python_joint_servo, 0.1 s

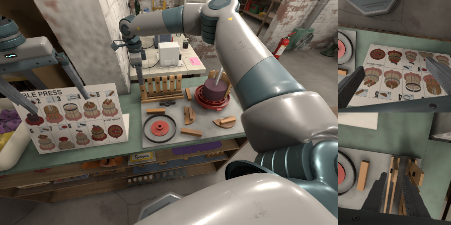R joints 105 22 -112 72 -72 79 -28, 730 -155 181, 0 0 -100, 96 -28 0, 33. L joints 112 35 -88 111 -68 97 -103, 520 144 334, 0 0 -100, 0 100 0, 128. Torso joints 668. Base. Camera 126 -34 609, 58 -28 -76, -44 -90 0
right.servo_j([1.826, 0.381, -1.952, 1.251, -1.256, 1.380, -0.492])
right.gripper.move(0.033)
left.servo_j([1.953, 0.619, -1.537, 1.938, -1.189, 1.693, -1.794])
left.gripper.move(0.128)
torso.move(0.668)
base.move(0.000, 0.000, 0.000)

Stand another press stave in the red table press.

right.servo_j([1.808, 0.381, -1.957, 1.253, -1.268, 1.362, -0.489])
